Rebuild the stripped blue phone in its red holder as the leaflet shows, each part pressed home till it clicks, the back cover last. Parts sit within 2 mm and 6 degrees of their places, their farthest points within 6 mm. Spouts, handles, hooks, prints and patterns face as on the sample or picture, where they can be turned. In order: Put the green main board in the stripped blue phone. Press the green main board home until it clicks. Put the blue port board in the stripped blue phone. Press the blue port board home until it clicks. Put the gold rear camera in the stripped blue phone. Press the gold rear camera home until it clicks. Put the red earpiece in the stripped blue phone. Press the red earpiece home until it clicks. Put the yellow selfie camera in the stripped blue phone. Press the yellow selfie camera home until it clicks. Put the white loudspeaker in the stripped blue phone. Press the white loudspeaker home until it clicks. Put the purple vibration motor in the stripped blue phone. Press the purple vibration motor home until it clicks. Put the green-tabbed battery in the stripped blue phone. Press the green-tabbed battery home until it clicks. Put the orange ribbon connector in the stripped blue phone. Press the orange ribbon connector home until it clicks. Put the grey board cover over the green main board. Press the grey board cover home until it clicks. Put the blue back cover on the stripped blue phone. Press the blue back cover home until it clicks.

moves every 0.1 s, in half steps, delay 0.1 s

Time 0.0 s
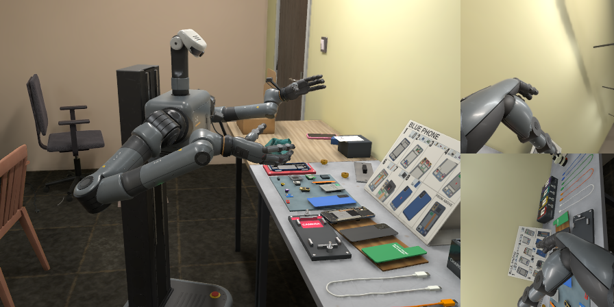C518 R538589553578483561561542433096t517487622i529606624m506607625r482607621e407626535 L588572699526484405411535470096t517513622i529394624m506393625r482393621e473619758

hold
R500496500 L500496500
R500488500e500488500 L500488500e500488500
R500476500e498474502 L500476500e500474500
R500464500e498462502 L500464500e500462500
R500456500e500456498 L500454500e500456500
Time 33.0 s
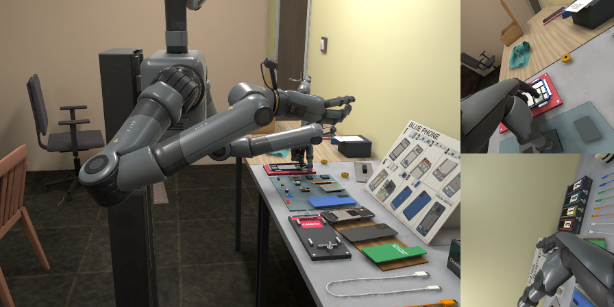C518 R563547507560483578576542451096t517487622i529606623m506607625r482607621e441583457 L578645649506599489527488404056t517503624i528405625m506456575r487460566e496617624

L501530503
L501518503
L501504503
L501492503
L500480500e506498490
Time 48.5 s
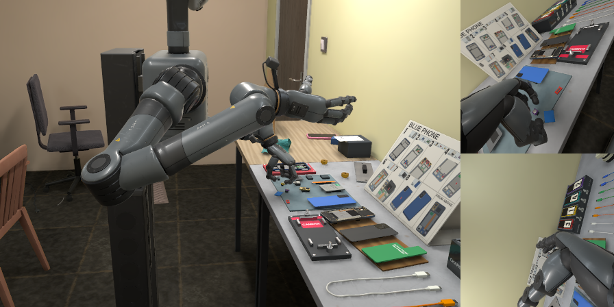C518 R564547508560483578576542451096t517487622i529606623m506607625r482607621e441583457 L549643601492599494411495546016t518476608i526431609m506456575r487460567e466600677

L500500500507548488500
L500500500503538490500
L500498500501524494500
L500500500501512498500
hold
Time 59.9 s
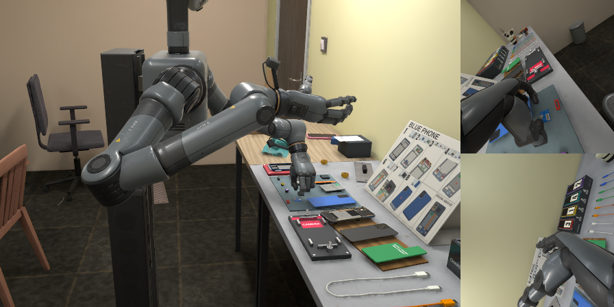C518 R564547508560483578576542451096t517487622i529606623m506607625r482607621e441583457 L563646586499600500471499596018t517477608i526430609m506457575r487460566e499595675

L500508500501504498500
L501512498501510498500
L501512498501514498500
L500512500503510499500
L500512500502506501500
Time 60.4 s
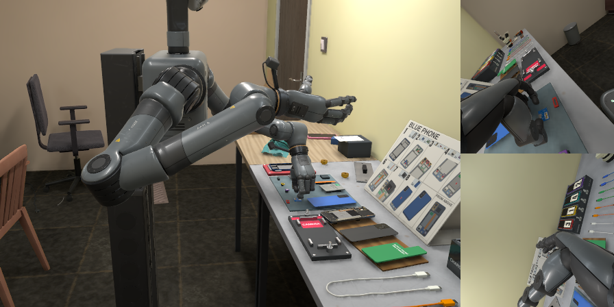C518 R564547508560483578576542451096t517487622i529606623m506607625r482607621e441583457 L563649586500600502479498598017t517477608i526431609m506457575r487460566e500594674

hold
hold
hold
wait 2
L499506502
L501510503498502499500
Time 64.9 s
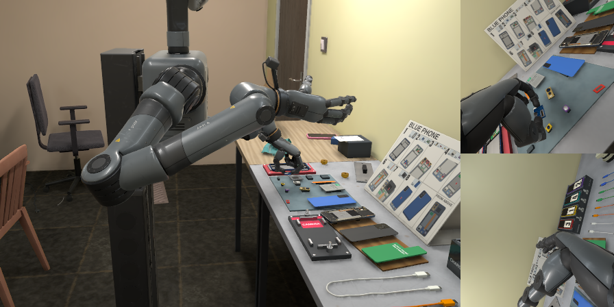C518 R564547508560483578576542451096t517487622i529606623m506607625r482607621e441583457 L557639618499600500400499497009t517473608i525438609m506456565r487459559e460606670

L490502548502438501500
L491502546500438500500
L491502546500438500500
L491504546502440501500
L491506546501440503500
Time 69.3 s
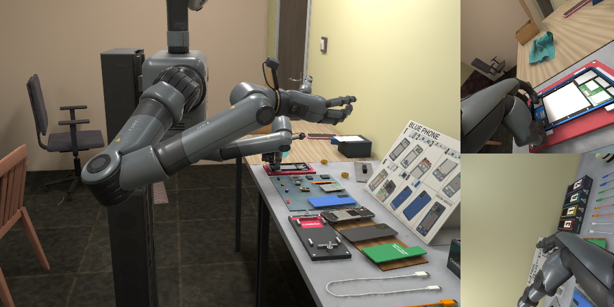C518 R564547508560483578576542451096t517487622i529606623m506607625r482607621e441583457 L549650660501600499528499404017t517477608i526430609m506457575r487460566e469621630

L500494500t500506500i500494500
L500488500t500512504i501489504
L499482497t500516511i501484511
L500480496t500516514i501485514
L501480491497500498500t500514511i501487511e508502479
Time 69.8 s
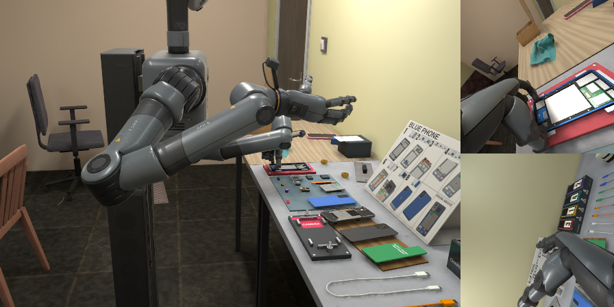C518 R564547508560483578576542451096t517487622i529606623m506607625r482607621e441583457 L549646659501600499528499404041t517493618i527416620m506457575r487460566e470621630

L503482488494500499500i501488505e511502462
L503484483494500499500i501488501e512500456
L504482481494500499500t500502500i500495500e514498457
L503486479494500499500t500501500i500500499e513498463
L503492479494500499500i500502500e507498472
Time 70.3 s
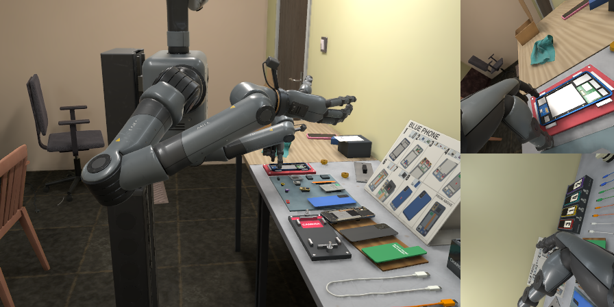C518 R564547508560483578576542451096t517487622i529606623m506607625r482607621e441583457 L550641655502600493528493404056t517502624i528404625m506457575r487460566e473621620

L503498479494500499500
L502500480494500499500
L502502480494500499500
L502502480494500499500
L503500483494500499500e505496480
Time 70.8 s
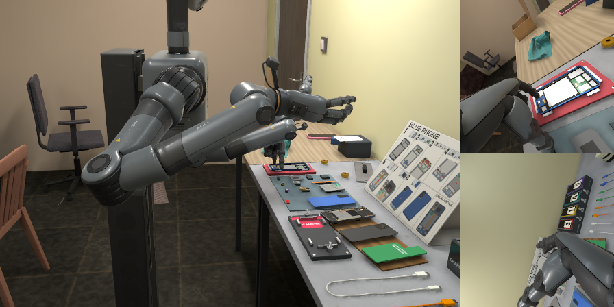C518 R564547508560483578576542451096t517487622i529606623m506607625r482607621e441583457 L551641649504599487528487405055t517502624i528405625m506457575r487460566e473621615

L503498488
L501500494498500499500
hold
hold
hold
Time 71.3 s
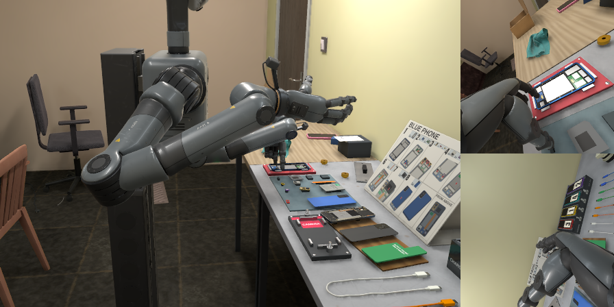C518 R564547508560483578576542451096t517487622i529606623m506607625r482607621e441583457 L551641647505599485528485405055t517502624i528405625m506457575r487460566e474620613

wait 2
L500504500
L499510502497500501500e496502511
L499512502e494502518
L499512502e495502516
L500516500e492502514
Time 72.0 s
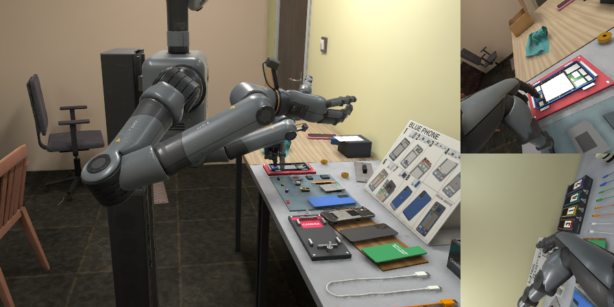C518 R564547508560483578576542451096t517487622i529606623m506607625r482607621e441583457 L551643647504599484528484405055t517502624i528405625m506457575r487460566e473621616

L500520500e492502514
L500526500e489502514
L500532500e489504514
L500534500e492504514
L501534503e493502512
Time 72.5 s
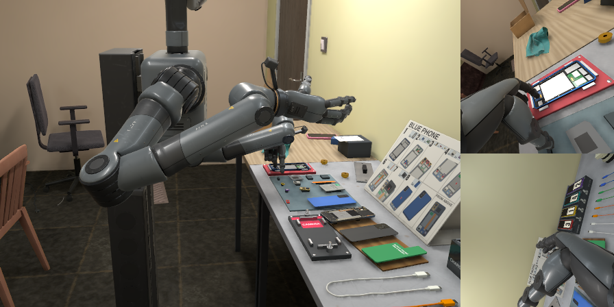C518 R563547507560483578576542451096t517487622i529606623m506607625r482607621e441583457 L551645647506599489528487405055t517502624i528405625m506457575r487460566e471621620

L501534503e494500506
L501532503
L501518503
L501504503e508498470
L501492503e513496454
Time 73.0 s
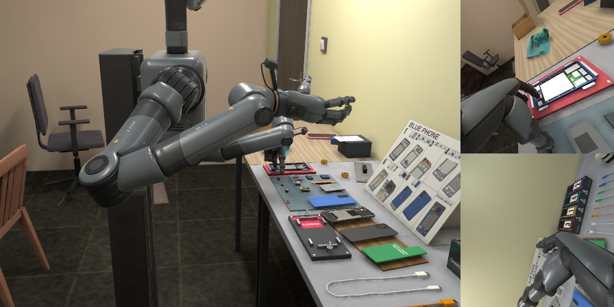C518 R563547508560483578576542451096t517487622i529606623m506607625r482607621e441583457 L551645647505599489528488405055t517502624i528406625m506457575r487460566e471621620

L500482500e515494455
L499478497e515494467
L499486497e509496482
hold
hold
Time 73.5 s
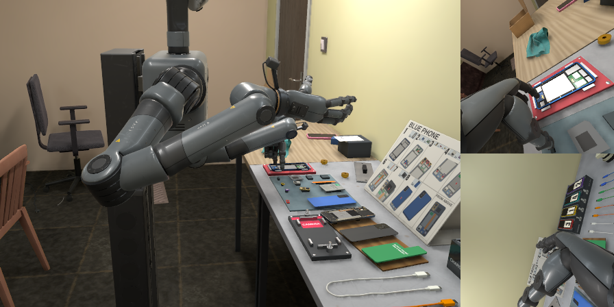C518 R564547508560483578576542451096t517487622i529606623m506607625r482607621e441583457 L551641647504599484528484405055t517502624i528405625m506457575r487460566e474620613

hold
hold
L503494495502506501500t500498500i500502500
L507488488503514499500t500494498i499507497
L511492478503528499500t500490493i499511492e486504531
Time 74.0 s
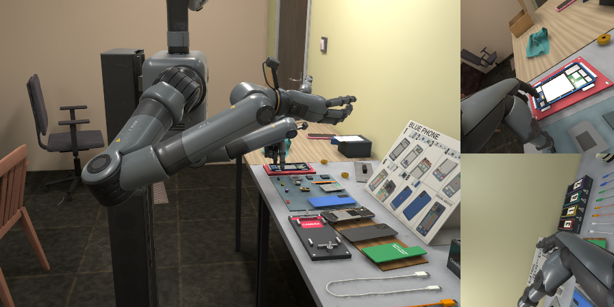C518 R564547508560483578576542451096t517487622i529606623m506607625r482607621e441583457 L552640646503599485525485404053t517501624i528407625m506457575r487460566e474620613

L516498470503544499500t500488488i499512487e481506556
L519500460504554500500t500488486i499511487e480504553
L522500455504560500500t500492492i499505495e481502540
L524502452503564499500t501495500i500505499m500500499r500500499e482500534
L525500450504564498500t500501498i500500498m500499500r500500501e484500535
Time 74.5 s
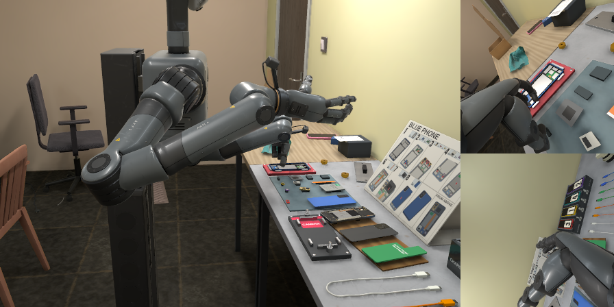C518 R564547508560483578576542451096t517487622i529606623m506607625r482607621e441583457 L556640637497599489479488403028t517484610i527423611m506457575r487460566e469621626

L525500450505564496500t500499497i500501497e490498552
L523502453505564496500t500499497i500500498m500500501r500500501e495494567
L522504455502564497500t500498501i500505499
L523506453502564497500t501491499i499512497m500500497r500500497e495494532
L524508452500564496500t500499499i500499500m500500499r500500499
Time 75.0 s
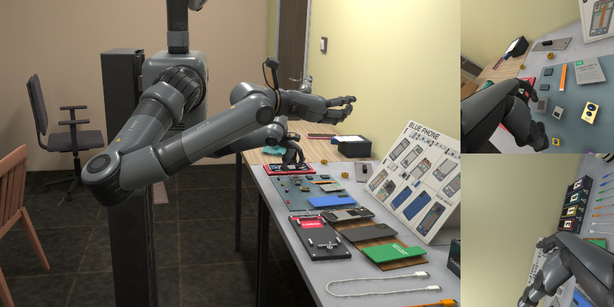C518 R564547508560483578576542451096t517487622i529606623m506607625r482607621e441583457 L563640623494600496427493432024t517482609i526427609m506456575r487460567e467620639

L524510452501564494500t500501499i501496501m500500501r500500501
L523512453501562494500m500500502
L523514453499562495500r500500501
L522516459499558495500
L518516466499548495500
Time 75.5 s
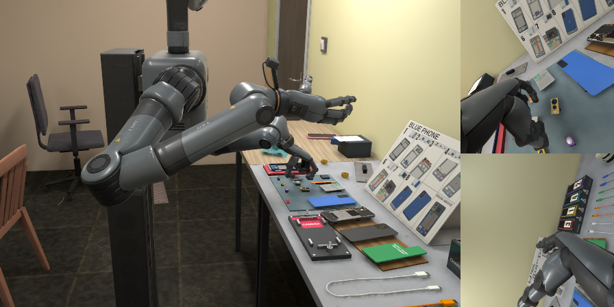C518 R564547508560483578576542451096t517487622i529606623m506607625r482607621e441583457 L569644610497600500401497486024t517482608i526426609m506456575r487460567e469618648

L513516475498534496500
L509512485499520497500
L504506493
L503502499498502499500
hold
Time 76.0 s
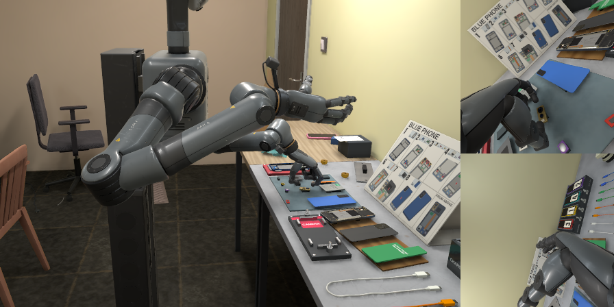C518 R564547508560483578576542451096t517487622i529606623m506607625r482607621e441583457 L571647605500600500400500508025t517482608i526426609m506456575r487460567e471617651

hold
L499500502
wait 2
L500500500
L500502500
L500508500502500501500
L498516499
